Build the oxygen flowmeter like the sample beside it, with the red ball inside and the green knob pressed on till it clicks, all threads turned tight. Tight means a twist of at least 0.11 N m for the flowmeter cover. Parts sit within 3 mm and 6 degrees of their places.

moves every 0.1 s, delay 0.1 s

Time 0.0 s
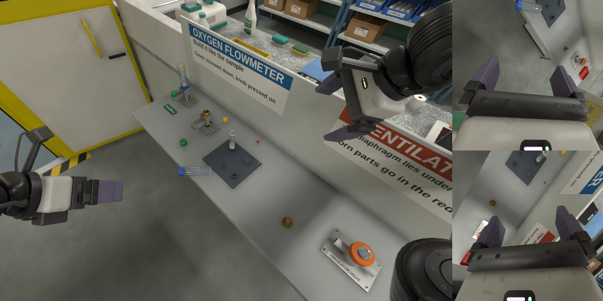C553 R549569323464588530498467594094e643549291 L437594293543580542590460482094e389583201 E457554

hold
B501500497
B503500491
B505500482
B508500472
B512500462
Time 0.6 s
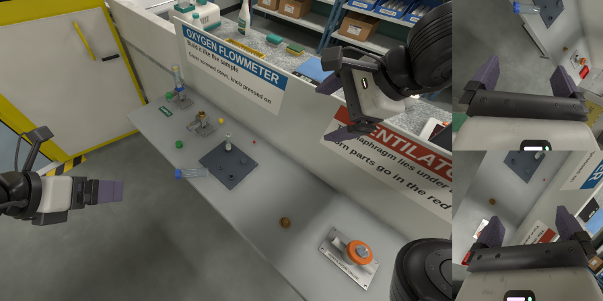C553 R549569323464588530498467594094e642549292 L437594293543580542590460482094e390583199 E457554

B515501454
B517502446
B519502439
B521503433
B523505428
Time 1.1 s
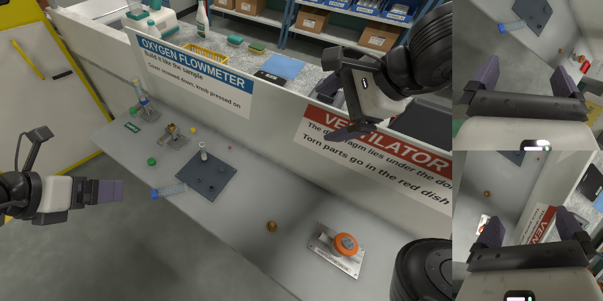C553 R549569323464588530498467594094e643549291 L437594293544580542590460482094e389583201 E457554

B525506424
B525508421
B525510418
B525512417
B525513417
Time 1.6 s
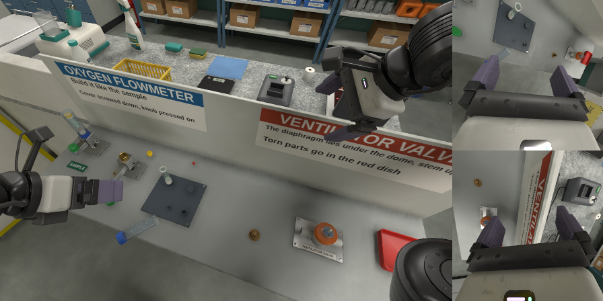C553 R549569323464588530498467594094e643549291 L437594293544580542590460482094e389583201 E457554

B524514419
B521515421
B519516424
B517515428
B515515434
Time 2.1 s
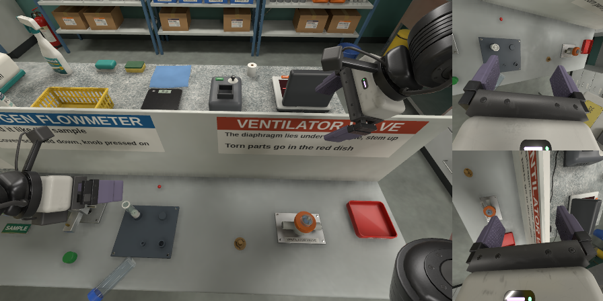C553 R549569323464588530498467594094e642549294 L437594293544580542590460482094e391583197 E457554

B512514441
B510512448
B508511456
B506509464
B504507473
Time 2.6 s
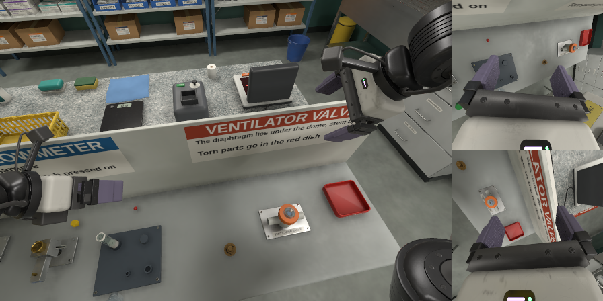C553 R549569323464588530498467594094e642549293 L437594293544580542590460482094e390583199 E457554

B503504483
B502502492
hold
hold
hold
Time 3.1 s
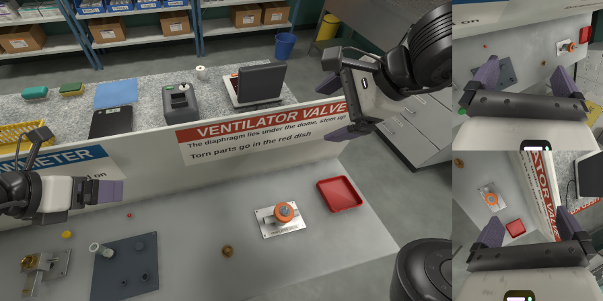C553 R549569323464588530498467594094e643549291 L437594293543580542590460482094e389583201 E457554

E511501
E535503
E567505
E600507
E627510
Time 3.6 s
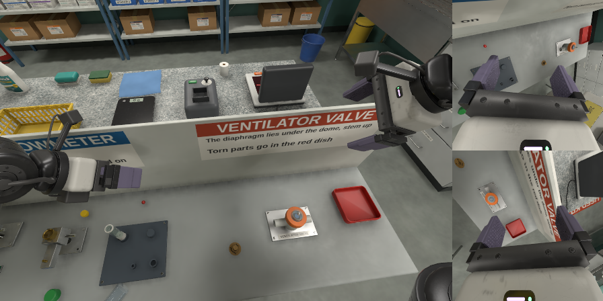C554 R569569309472588537519467593094e653549258 L452593305552580531584460462094e386583226 E470554

E646511
E653512
E650511
E635510
E611508
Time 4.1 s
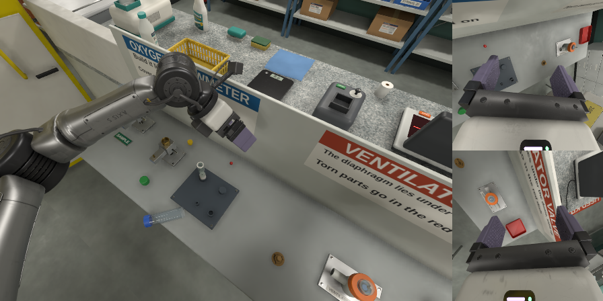C558 R604568239506588547578467553094e628548143 L519592317559580486533460415094e416582308 E514558

E578506
hold
hold
hold
hold
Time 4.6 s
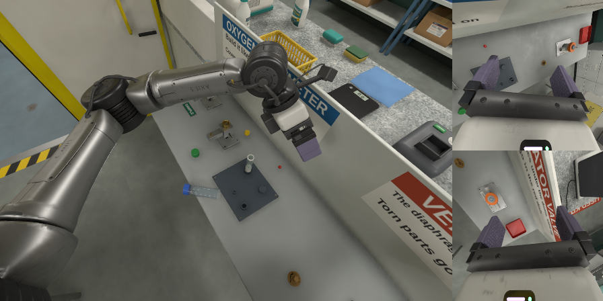C559 R603567210518588543590467530094e600548112 L541592309553580471509460409094e439581327 E530559

hold
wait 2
L495504502501498501500
L488509505502496502500
L477516510503492504500
L468522514504489505460
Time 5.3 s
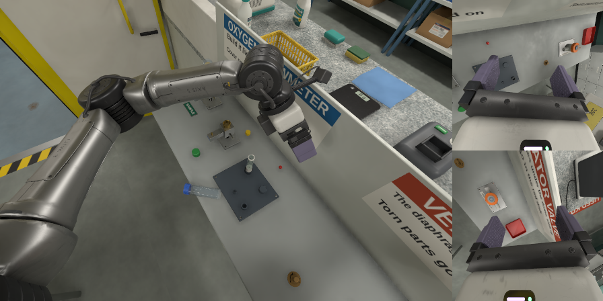C559 R602567210518588543590467530094e599548111 L536596311552582476516463408094e434582328 E530559

L462526516505487506460
L460528517505486506460
L459528518505485506500
L458527518506485506500
L458527518506485505460
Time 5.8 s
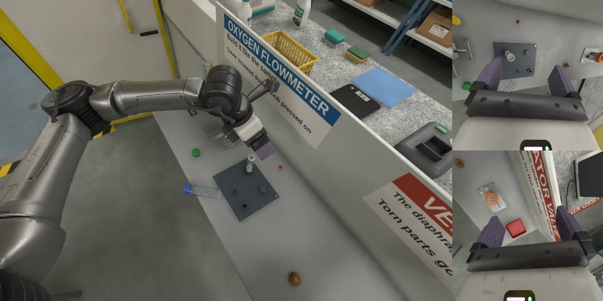C559 R602567210518588543590467530094e600548111 L515610320547588498543475413076e413584325 E530559

L458528517506485505468
L459528517506485504500
L460528518507485504500
L460529518507485503500
L460529518507485502500e468501484
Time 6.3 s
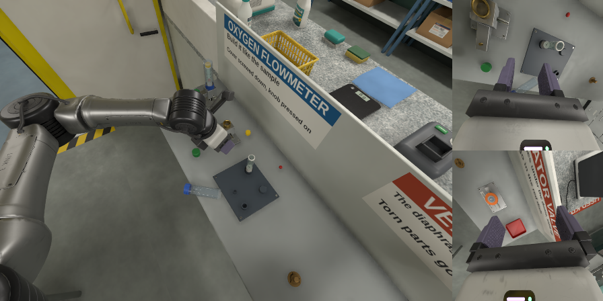C559 R602567210518588543590467530094e600548111 L493625330538590520567488427044e394587318 E530559

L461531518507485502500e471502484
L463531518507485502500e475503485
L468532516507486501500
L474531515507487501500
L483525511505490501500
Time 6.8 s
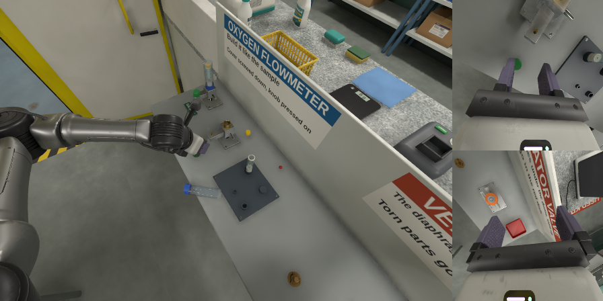C559 R602568210518588543590467530094e600547111 L475642339528587540584498446044e382589310 E530559

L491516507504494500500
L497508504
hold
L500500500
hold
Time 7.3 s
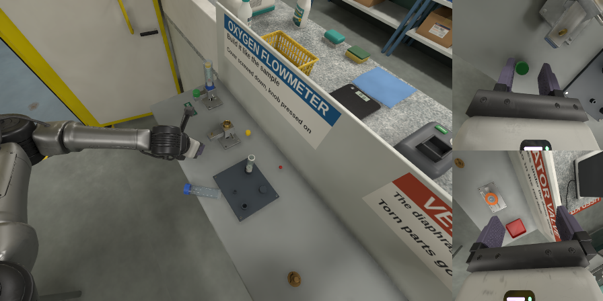C559 R602568210518588543590467530094e600548111 L472646341526586545587500451044e381591309 E530559

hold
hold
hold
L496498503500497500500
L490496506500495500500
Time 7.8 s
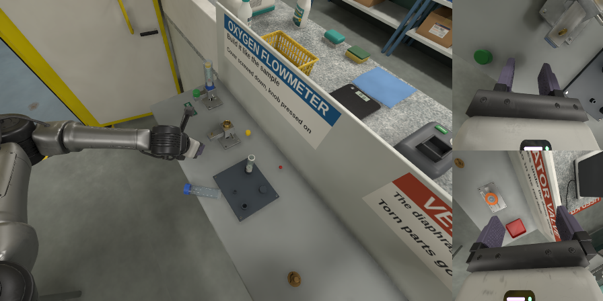C559 R602568210518588543590467530094e600547111 L472646341525586545587500451044e381591309 E530559

L482496512500491500500
L478498516500489500500
L481501514500491500500
L487503510500494500500
L494503505500496500500
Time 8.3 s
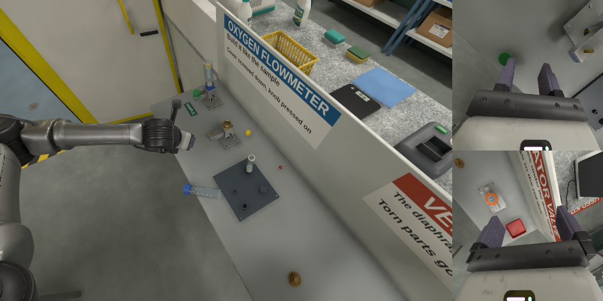C559 R602568210518588543590467530094e600547111 L463645347518586548594500465044e377589307 E530559

hold
hold
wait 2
L497498502500498500500
L493497505500496500500
L486498510500492500500
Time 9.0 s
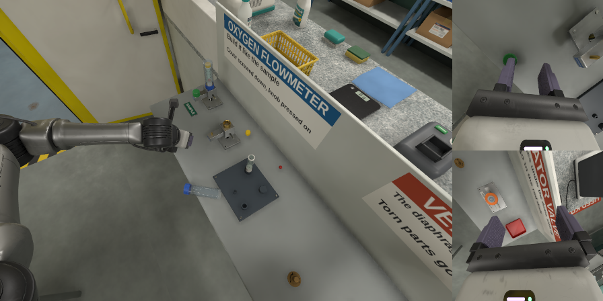C559 R602568210518588543590467530094e600547111 L461645349516586549595500470044e376589307 E530559

L482500513500489500500
L485502512500491500500
L491502508500494500500
L495502504
hold
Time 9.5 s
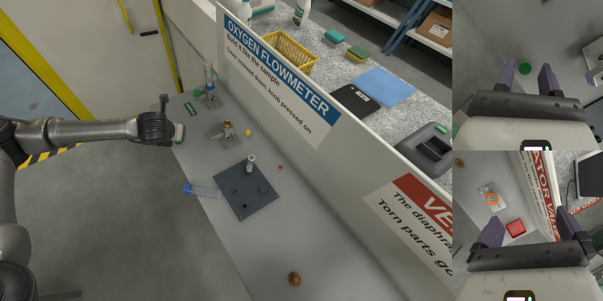C559 R602568210518588543590467530094e600548111 L455646354509586551599500483044e375588306 E530559

hold
hold
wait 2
L501504501
L501509503500499500500
L501514504e506502504
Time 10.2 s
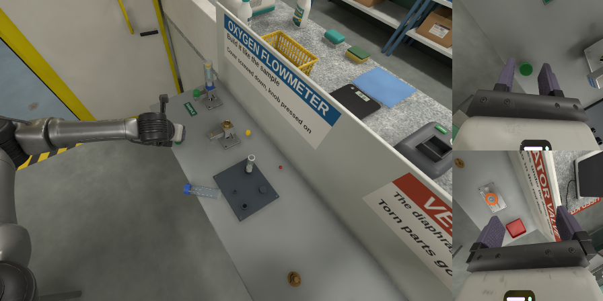C559 R602568210518588543590467530094e600547111 L455648355509586551599500483044e375589306 E530559

L501516504e506502504
L501512503e504504502
L500507502
L500503501
hold
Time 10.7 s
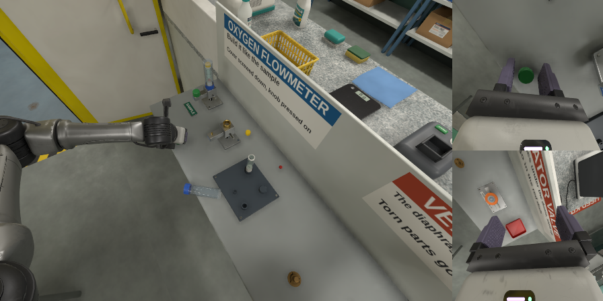C559 R602567210518588543590467530094e600548111 L455653356508586551599500484044e377590307 E530559

hold
L500500500500500501475
hold
hold
hold
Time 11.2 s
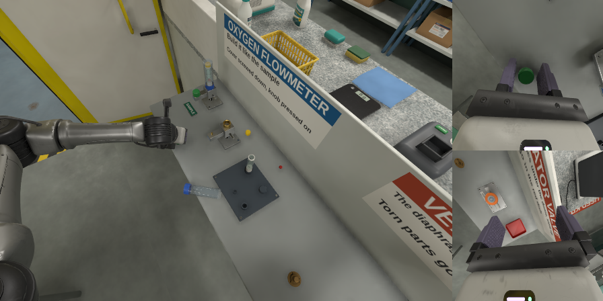C559 R602567210518588543590467530094e600548111 L455653356508586551599501484035e377590307 E530559

hold
hold
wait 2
L501495499499502500490
L504487499499504500500
L513475498499511500500
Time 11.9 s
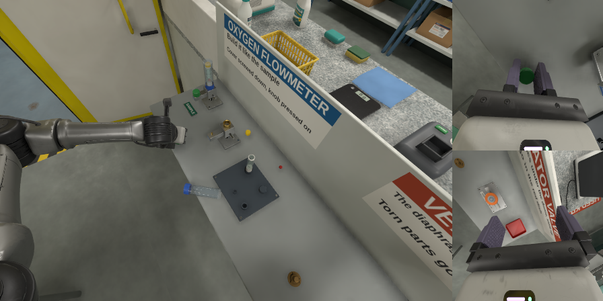C559 R602567210518588543590467530094e600548111 L455652356509586550598501482027e377590307 E530559

L523466496498518500500
L536463494498524500500
L546465492499528499500
L551474490500530499500
L550483490501528499500
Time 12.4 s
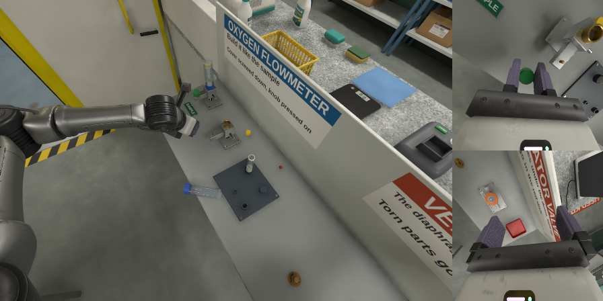C559 R602567210518588543590467530094e600548111 L472634353527587541584500445027e381586311 E530559

L539492492501521498500e521501512
L525498495501513498500
L511501498501507499500
hold
hold
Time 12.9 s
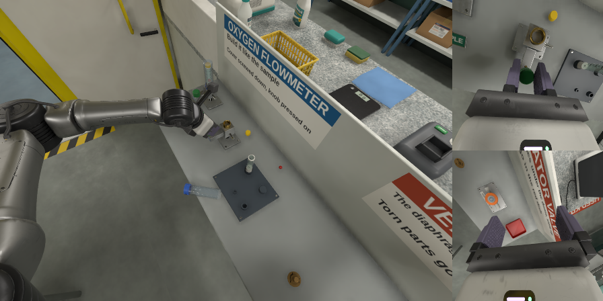C559 R602568210518588543590467530094e600547111 L487632350540586533565499424027e390587316 E530559

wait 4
L502502502
L504503504
L505506504
L504509504
L503510502
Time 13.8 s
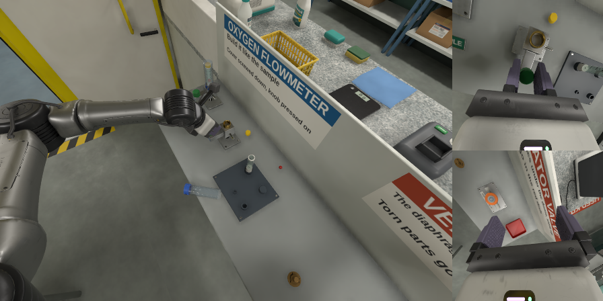C559 R602568210518588543590467530094e599547111 L489634351540586533565499424027e392589316 E530559

L501509500
L500509500
L500509500
L500508500
L500510500
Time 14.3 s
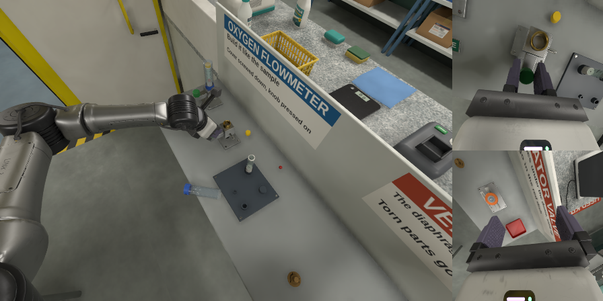C559 R602568210518588543590467530094e600547111 L490638352540586533565500424027e392590316 E530559

L499511499
L499511499500499501500
hold
hold
L499507499
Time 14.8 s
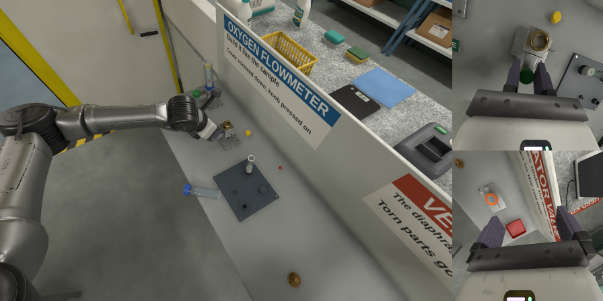C559 R602568210518588543590467530094e599548111 L489638352540585534565500424027e392590316 E530559

L500504499
L500502500
L500499500
hold
hold
L499499500500500500514
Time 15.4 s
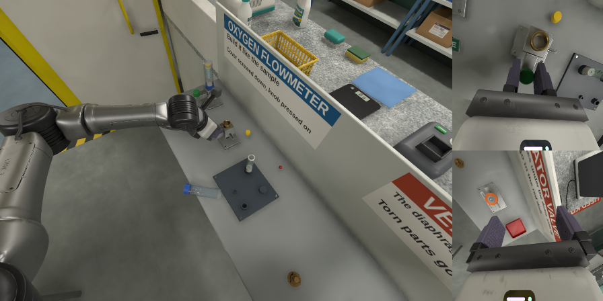C559 R602568210518588543590467530094e600548111 L489638352539586534565500424027e392590316 E530559

hold
hold
hold
hold
hold
L500499499
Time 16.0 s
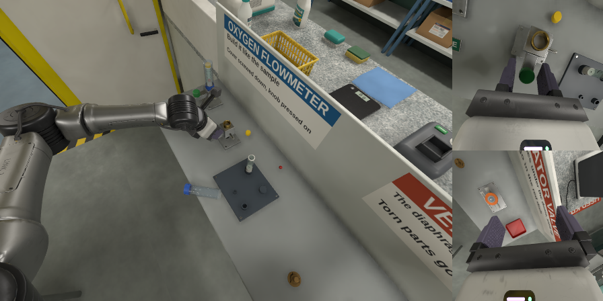C559 R602568210518588543590467530094e600547111 L489637352539586534565500424041e392590316 E530559

L500496498
L500491496
L502482489
L507475479501500499495
L516476468e506495505
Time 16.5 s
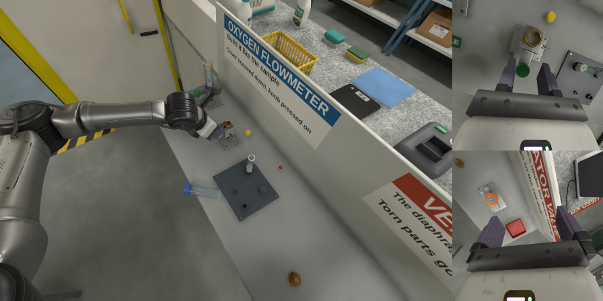C559 R602568210518588543590467530094e600547111 L490630347540585534565500424041e392588317 E530559

L525483460501500498500e516500508
L531491456502500498500e526506510
L534498455502500498500
L535506460
L533511466501500498500
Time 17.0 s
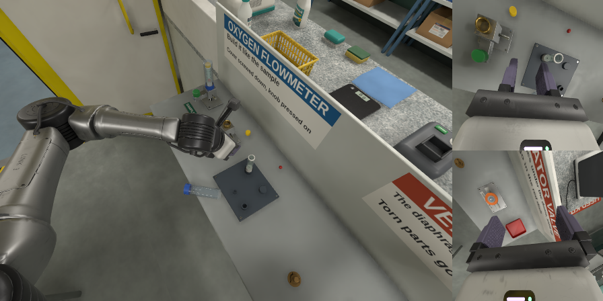C559 R602568210518588543590467530094e600547111 L506626325542583537565500424036e406592321 E530559

L526512476
L516511486
L507507495
hold
hold
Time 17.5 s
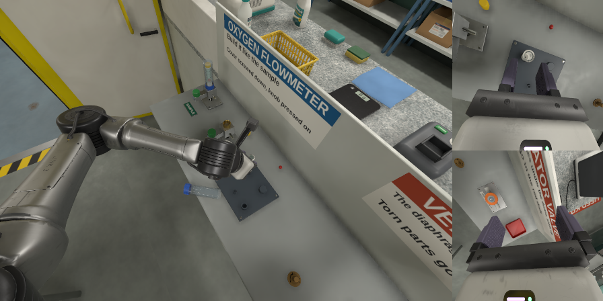C559 R602568210518588543590467530094e600547111 L514631318543582537565500424036e415598322 E530559

hold
hold
L502504502
L503508504
L506514506501501500500
L507518507e504505499
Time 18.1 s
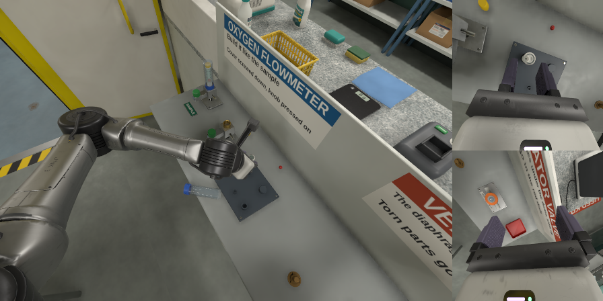C559 R602568210518588543590467530094e600547111 L515634319543582537565500424036e416600321 E530559

L508519507
L507516507
L504512504
L502507502
hold
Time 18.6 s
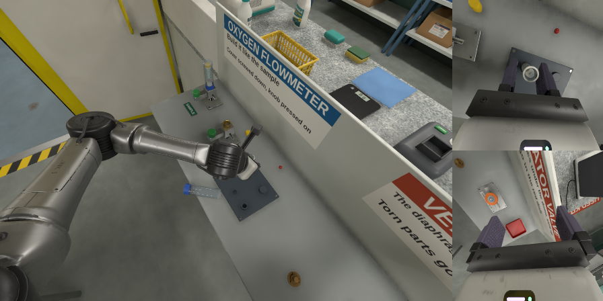C559 R602568210518588543590467530094e600548111 L518641322544582538565501424036e418602321 E530559

hold
L500500500500500499478
hold
hold
hold
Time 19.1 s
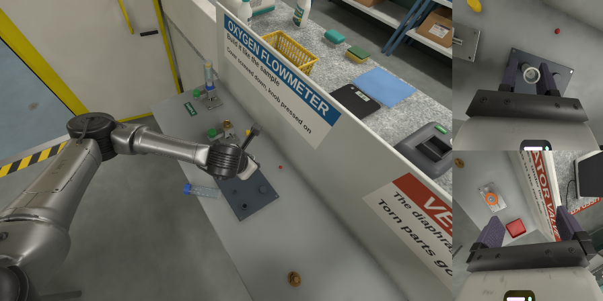C559 R602568210518588543590467530094e600547111 L518641322544581538565500424036e418603321 E530559

hold
hold
hold
hold
L500500500500500500493
L500500500500500500504
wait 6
L500496500
L500490501
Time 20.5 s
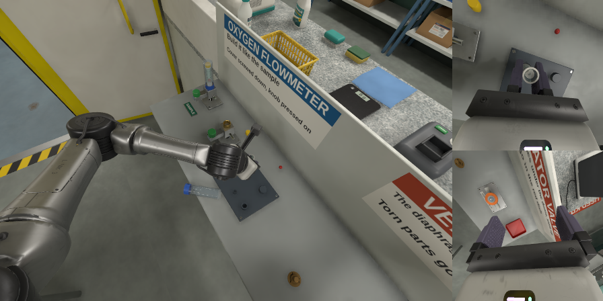C559 R602568210518588543590467530094e600547111 L518641322544581538565500424019e418602321 E530559

L497479504499498501500
L493470510499495501500
L485464521500491500500
L478464529500488500500e484475505
L473468536500488501500
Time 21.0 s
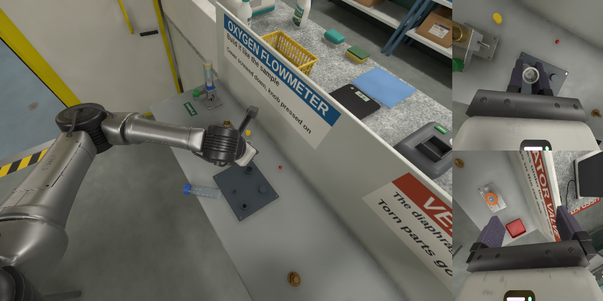C559 R602568210518588543590467530094e600548111 L513626330539582542573500432019e414594323 E530559

L471474540500487500500
L470483541500487500500
L472491538501488500500
L479498529501492500500
L487502518501495500500
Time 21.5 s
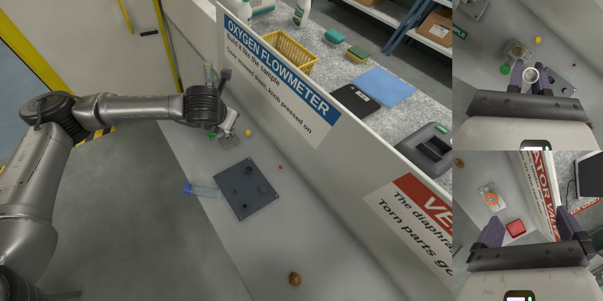C559 R602567210518588543590467530094e600548111 L499617348530582549585500448019e405588322 E530559

L494503508500497500500
L498502502
hold
hold
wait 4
L503500504
